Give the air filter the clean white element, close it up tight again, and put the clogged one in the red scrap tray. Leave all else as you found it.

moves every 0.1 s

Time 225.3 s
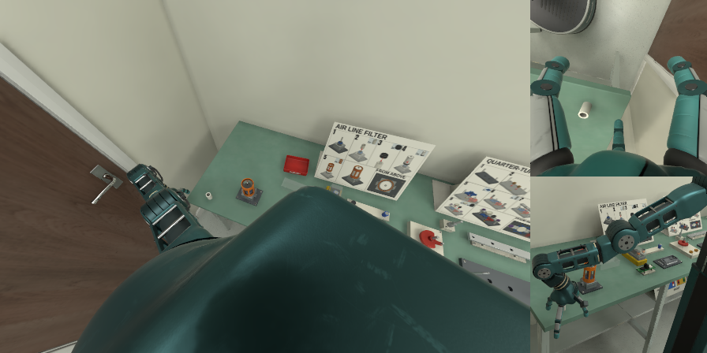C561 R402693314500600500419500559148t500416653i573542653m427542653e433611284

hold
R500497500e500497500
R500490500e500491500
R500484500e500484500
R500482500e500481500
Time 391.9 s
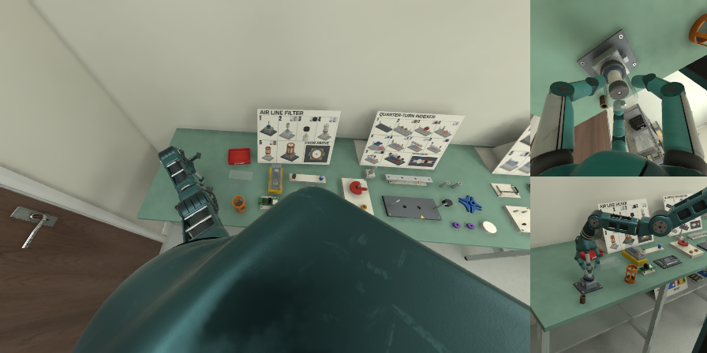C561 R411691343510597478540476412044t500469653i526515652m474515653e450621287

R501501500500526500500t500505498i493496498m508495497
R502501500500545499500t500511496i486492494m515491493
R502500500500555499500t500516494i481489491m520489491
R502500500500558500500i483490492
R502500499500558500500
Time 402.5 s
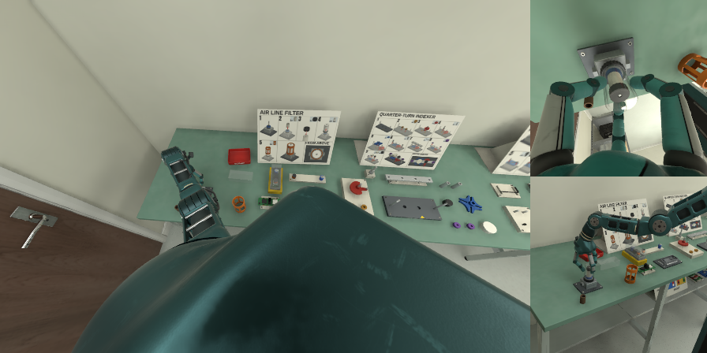C561 R410692343517597482569475432040t500471651i524514652m475514652e450621288

Ri476484487m525483486
Ri476484487m525483486
Rt500515494i482488491m519487490
R500499500t500505499i493496498m507495498
Rt500499500i501500500m499500500
R500499500501501500500t500499500m499501500
Rt500499500i501501500m498501500
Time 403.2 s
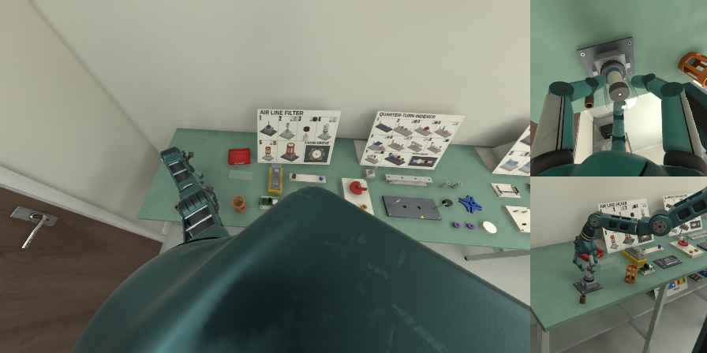C561 R410692343517597482569475432044t500469652i526515652m474515653e450621288

Rt500498500m498501500
R500497500500499499500t500494500i505503500m494503500
R500484500t500488500i511506500m490506500
R500470501t500489500i511507500m489506500
R502463500
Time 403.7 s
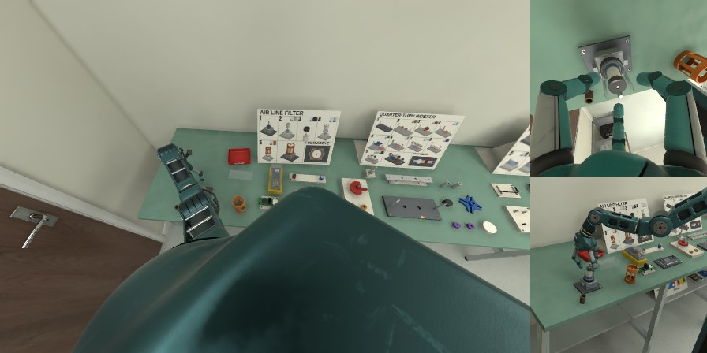C561 R410688343517597483569476432062t500459652i534519653m466519653e451622287

R505462498500500500500
R516473494501500501500
R529486490502499503500
R541496486503499504500
R547499484504499504500
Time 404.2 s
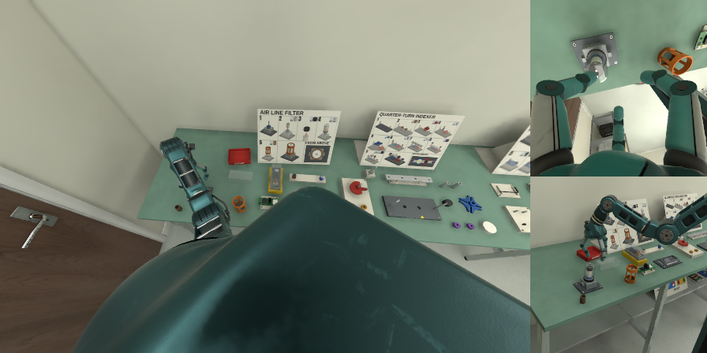C561 R421674339513598487571481432073t500455652i539522652m461522653e460631280

R550502483504499504500
R550502483503498504500
R550503483503498504500
R549503483504499504500
R548503484504499504500
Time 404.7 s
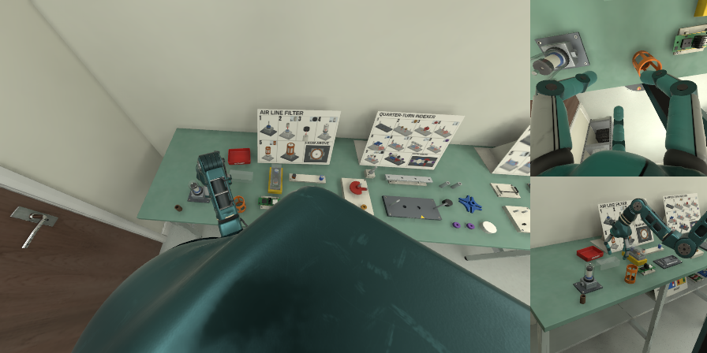C561 R445675332506600494573492433073t500455652i539522652m461522653e477643264

R546505484503499503500
R538514487502499503500
R528525490502499502500
R515533495
R506534498
